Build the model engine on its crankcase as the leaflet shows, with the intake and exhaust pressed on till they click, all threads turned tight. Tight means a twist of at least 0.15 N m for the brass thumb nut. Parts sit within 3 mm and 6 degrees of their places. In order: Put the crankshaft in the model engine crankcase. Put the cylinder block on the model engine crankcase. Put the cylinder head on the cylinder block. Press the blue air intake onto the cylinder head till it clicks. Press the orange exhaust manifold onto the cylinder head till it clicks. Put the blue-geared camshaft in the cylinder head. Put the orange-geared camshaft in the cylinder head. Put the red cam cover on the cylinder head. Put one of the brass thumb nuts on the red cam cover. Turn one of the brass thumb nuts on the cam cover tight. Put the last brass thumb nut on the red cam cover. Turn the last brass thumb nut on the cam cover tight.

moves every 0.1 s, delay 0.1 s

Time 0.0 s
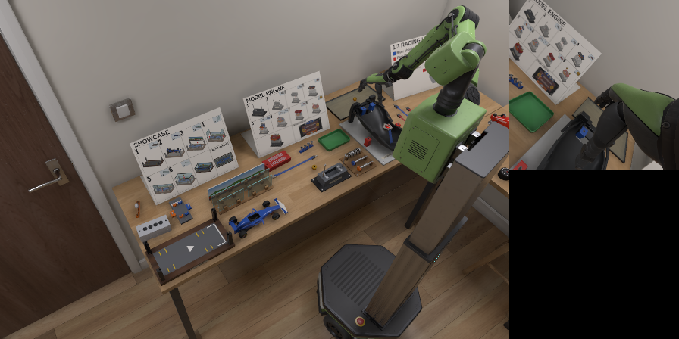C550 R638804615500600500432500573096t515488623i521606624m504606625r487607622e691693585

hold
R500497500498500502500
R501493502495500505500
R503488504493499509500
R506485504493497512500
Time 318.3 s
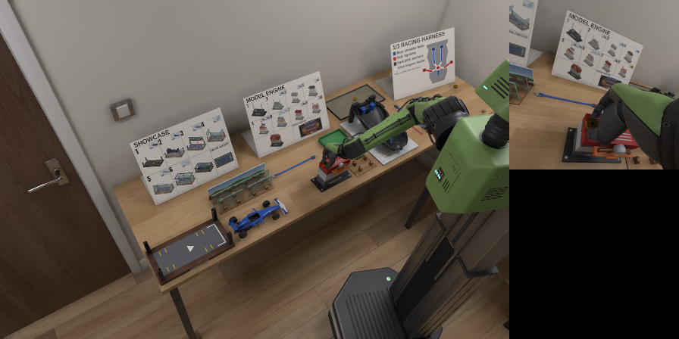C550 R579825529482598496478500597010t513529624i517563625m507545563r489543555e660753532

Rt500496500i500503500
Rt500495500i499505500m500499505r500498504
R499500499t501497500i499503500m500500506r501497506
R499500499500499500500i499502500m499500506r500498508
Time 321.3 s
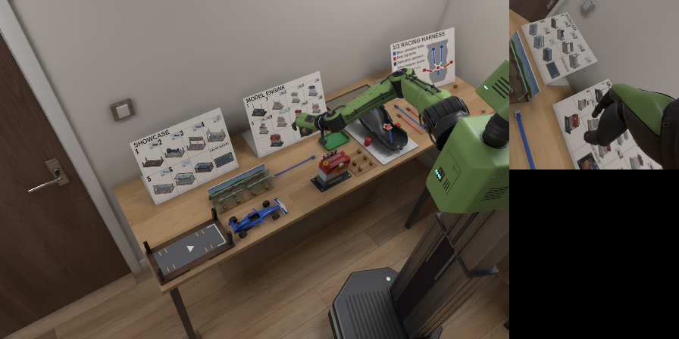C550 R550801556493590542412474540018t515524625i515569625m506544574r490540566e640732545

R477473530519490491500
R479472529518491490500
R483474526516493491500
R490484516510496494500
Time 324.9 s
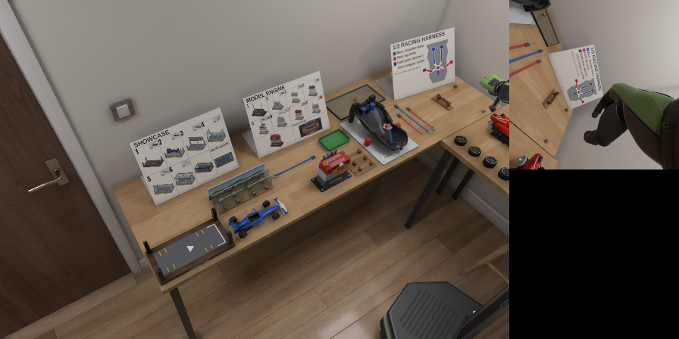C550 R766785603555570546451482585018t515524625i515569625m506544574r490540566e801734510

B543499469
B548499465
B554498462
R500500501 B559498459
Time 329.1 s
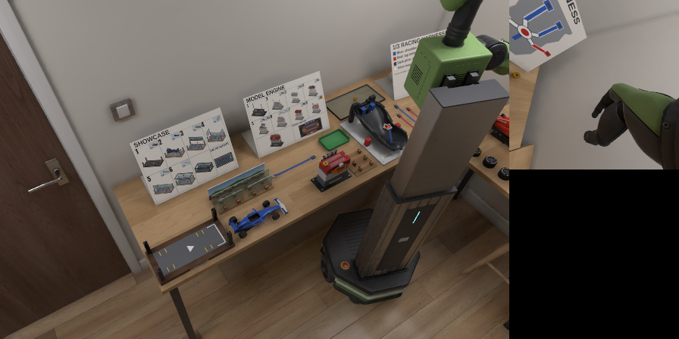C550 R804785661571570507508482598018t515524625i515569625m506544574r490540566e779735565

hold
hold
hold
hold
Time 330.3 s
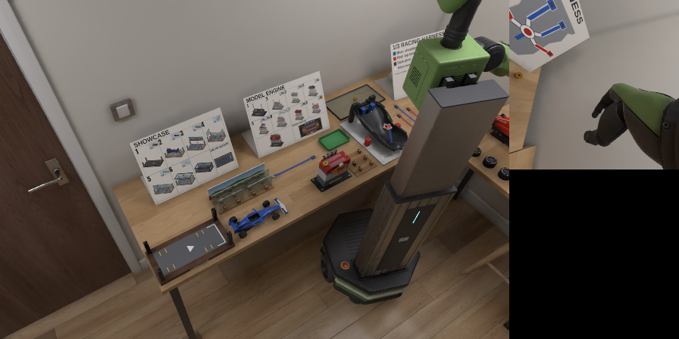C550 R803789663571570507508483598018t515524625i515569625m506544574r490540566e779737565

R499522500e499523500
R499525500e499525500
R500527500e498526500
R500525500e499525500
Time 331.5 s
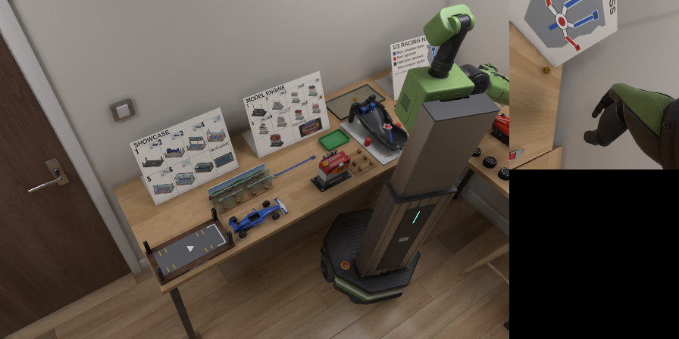C550 R803820663571570506508483598018t515524625i515569625m506544574r490540566e778767565

R500523500e500522500
R500522500e500522500
R500522500e500522500
R499522500e500522500
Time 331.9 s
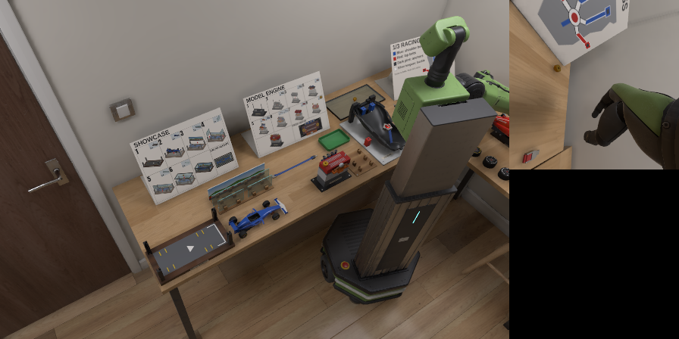C550 R803830663571570506508483598018t515524625i515569625m506544574r490540566e778777565

R499522500e500522500
R500523500e499523500
R500523500e500522500
R500522500e500522500
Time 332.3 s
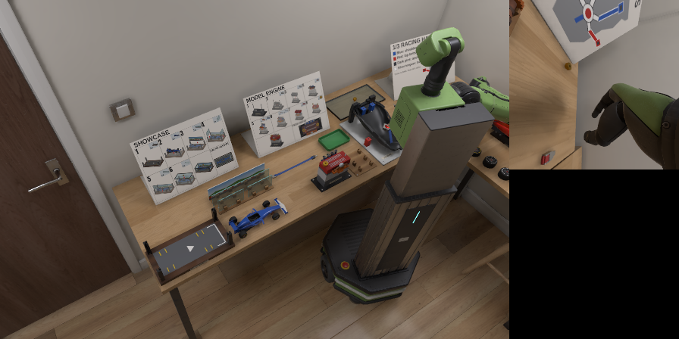C550 R803840663571570506508483598018t515524625i515569625m506544574r490540566e778787565

R499523500e500523500
R499524500e499523500
R500523500e500522500
R500522500e500522500
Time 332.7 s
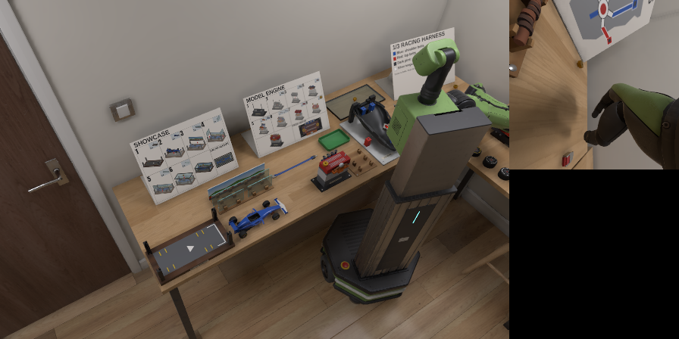C550 R803850663571570506508483598018t515524625i515569625m506544574r490540566e778797565

R500521500e500521500
R499518500e502518500
R499514500e502515500
R500511499t502500500e501511500
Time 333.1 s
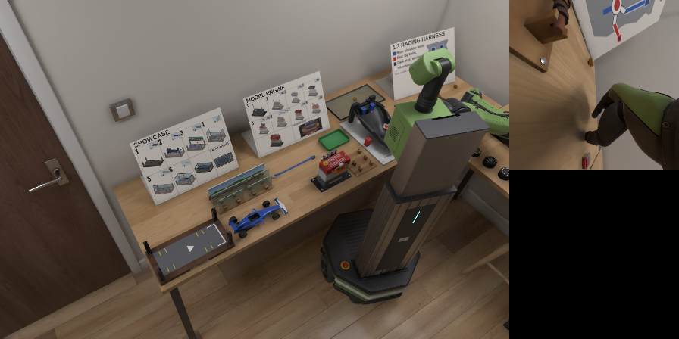C550 R802858663571570507508482598017t512525624i515569625m506544574r490540566e779806566

R502510500e501506499
Rt509498501
Rt512497501
R505506500t514497501
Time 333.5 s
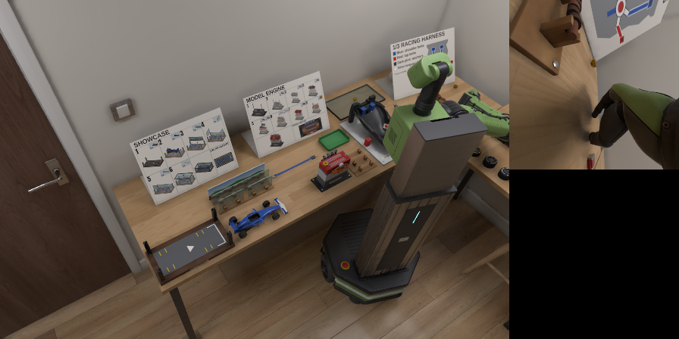C550 R802859663572569507508483598016t506526623i515569625m506544574r490540566e779809566

Rt516496501
Rt518496502
R504502500501500501500t519496502
R505492500501501499500t521496502
R507483502503505498500t521495502
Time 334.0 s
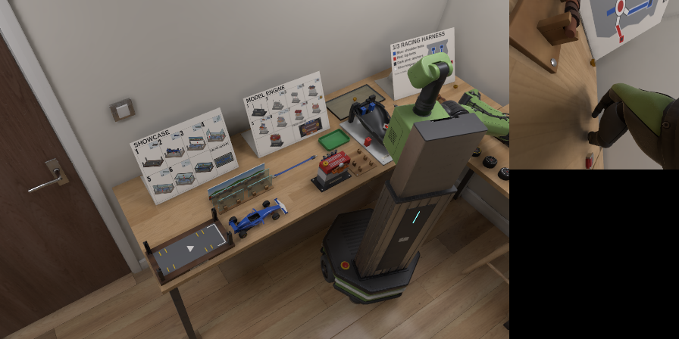C550 R802858663573568506508483598016t511526623i515569625m506544574r490540566e779809566

R512478507509512503500
R517478511514518508500t508498500
R519482513516522511500t491502500
R516488513516523514500t487497500i499506500
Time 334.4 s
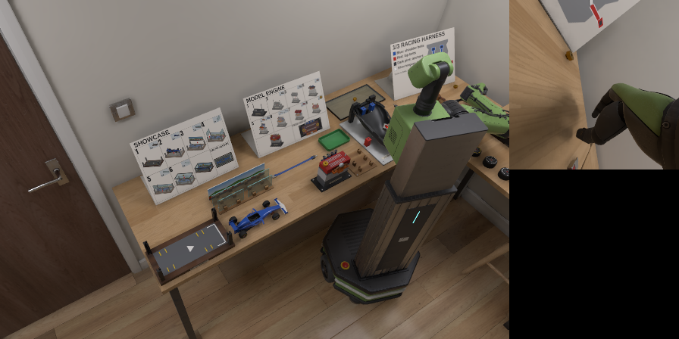C550 R808850666569573502529470591021t529521625i515569625m506544574r490540566e779808569

R511493513516522516500t488496499i500507500
R507495514516521517500t494496499i500506500
R501497517515521518500
R494499520515520519500t499499500
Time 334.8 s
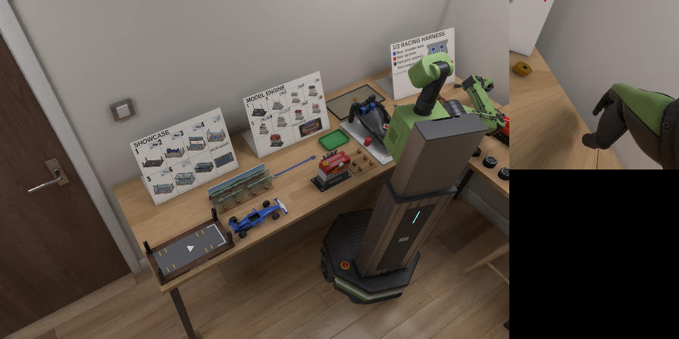C550 R811848673548587501565463567027t516518624i515576625m506544574r490540566e771816579

R486500524514519520500
R479498527513518521500
R470495532512517523500
R465492533511516522500
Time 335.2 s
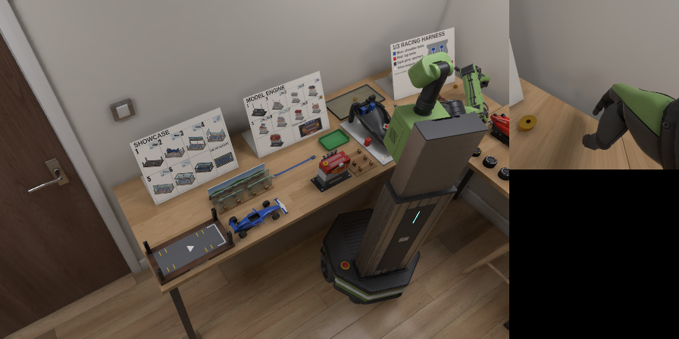C550 R803848685519598510590478538028t515517624i515576625m506544574r490540566e760818595

R465490530509512519500
R472490523506508514500
R485494511503504507500
R496498503
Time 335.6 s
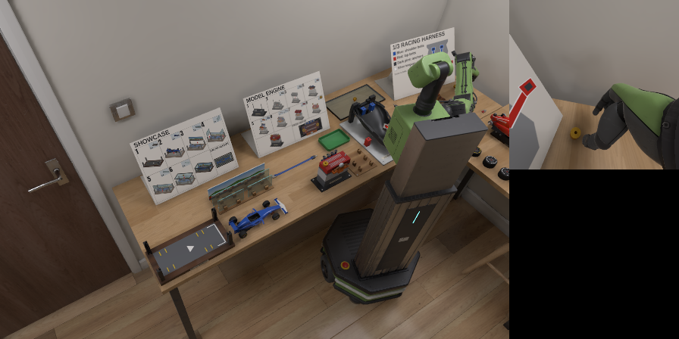C550 R789844696497598519598498522028t515517624i515576625m506544574r490540566e749813610

hold
hold
hold
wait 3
R497510505502499500500
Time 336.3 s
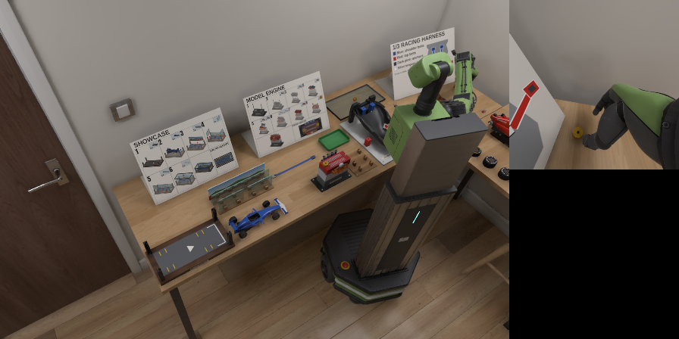C550 R788844697496598520598500521028t515517624i515576625m506544574r490540566e748813611

R494521510504499501500
R494525509504499501500
R497523505503499501500
R499518502502500500500
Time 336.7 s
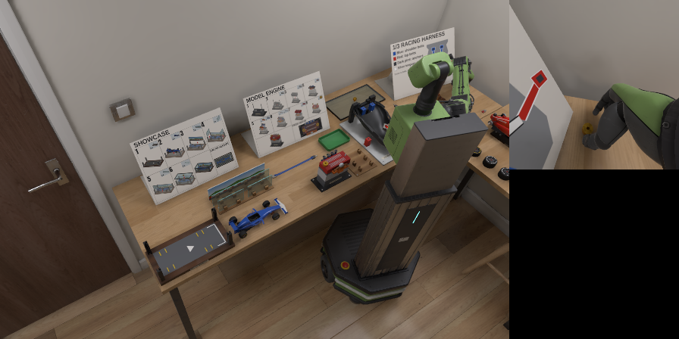C550 R787851700495597524598500522028t515517624i515576625m506544574r490540566e746815611

R499513500
R500507500501500500500
hold
hold
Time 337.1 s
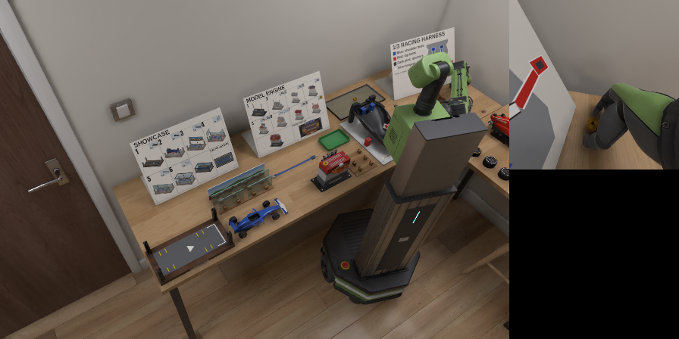C550 R786857701494596526597500522028t515517624i515576625m506544574r490540566e745817610

Rt500505500i500496500
Ri500495500
Rt500505500i500495500
Rt500504500i500495500
Rt500504500i500495500
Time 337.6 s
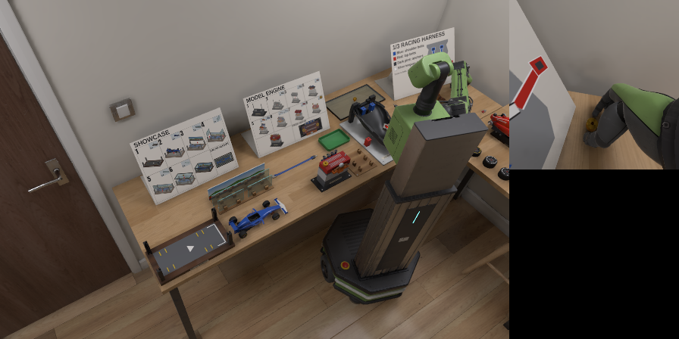C550 R786857701494596527597500522022t515522624i515572625m506544574r490540566e745817610

Rt500504500i500495500
Rt500504500i500495500
Rt500504500i500495500
Rt500504500i500495500
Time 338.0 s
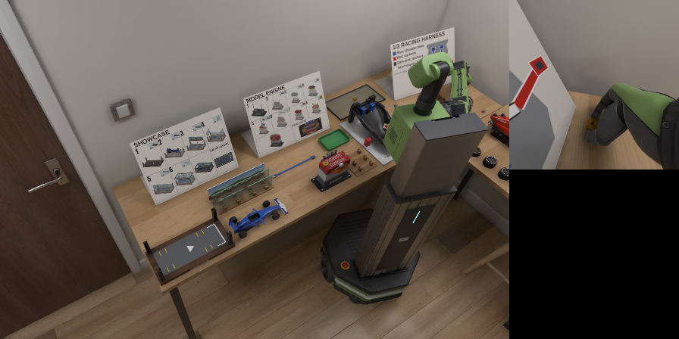C550 R786857701494596527597500522014t516526624i516567626m506544574r490540566e745817610

Rt499505500i500494500
Rt500504499i500495499
Rt500509498i501490497m500500498r500500498
Rt501514496i502486495m500500497r500500497
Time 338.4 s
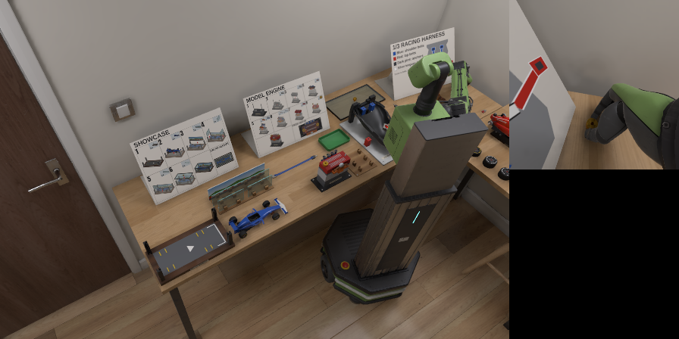C550 R786857701494596527597500522011t515528625i515564626m506544574r490540566e745817610

Rt501515495m500500497
Rt501517495i502485495m500500497r500500497
Rm500500497r500500497
Rt501515496m500500497
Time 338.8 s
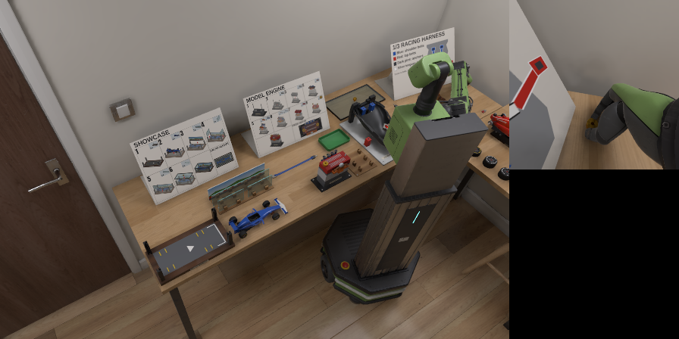C550 R787857701494596526597500522009t515529624i515562625m506544571r490540563e745817610

Rm500500497r500501497
hold
Rm500500497r500501497
hold
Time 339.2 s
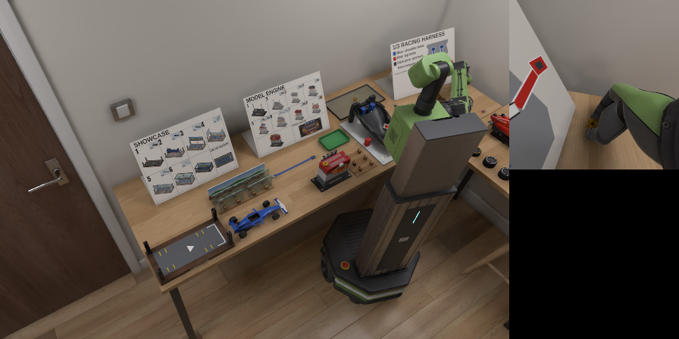C550 R786857701494596526597500522009t515529624i515562625m506544567r490541559e745817610

R499495500
R500486500m500500497r500501498
R508477499502501497500
R520471497506501494500
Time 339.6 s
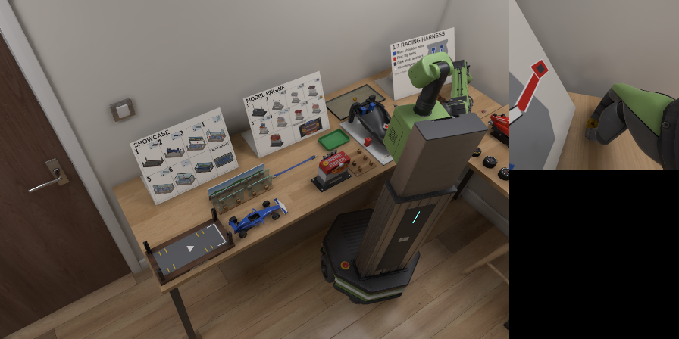C550 R786855701495596526598499522009t515529624i515562625m506544565r490542557e746816610

R531465494512501489500
R539457491519500484500
R532451491523496482500
R517446493523490482500
